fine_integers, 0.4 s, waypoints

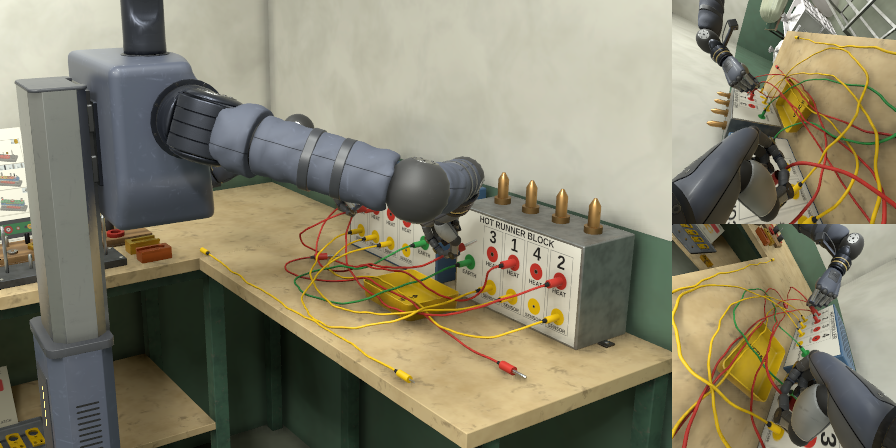R 573 -156 978, 33 1 -94, -2 100 1, 0, tips 18 37 107, 19 52 109, 6 44 71, -10 41 63, -21 40 57. L 549 172 983, 44 4 -90, -7 100 1, 0, tips 17 -39 106, 19 -51 108, 7 -43 69, -10 -41 62, -22 -40 56. Base. Camera -403 -1475 1542, 46 84 -29, 87 -49 0
57259,-15626,97787,-203,28058,114,0,1751,3730,10685,1888,5215,10889,645,4353,7057,-992,4102,6315,-2146,3958,5720,54858,17248,98311,-900,26864,327,0,1735,-3853,10630,1907,-5113,10846,653,-4341,6939,-1015,-4059,6160,-2166,-3968,5561,0,0,0

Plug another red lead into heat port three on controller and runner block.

58911,-17175,96633,-1221,28139,169,38,1820,4262,10362,2014,4587,10458,645,4353,6857,-992,4102,6115,-2152,4057,5502,57036,16533,96461,-446,26861,211,0,1937,-5258,9828,2210,-3709,9844,654,-4443,6717,-1015,-4158,5958,-2067,-4067,5358,20,0,0
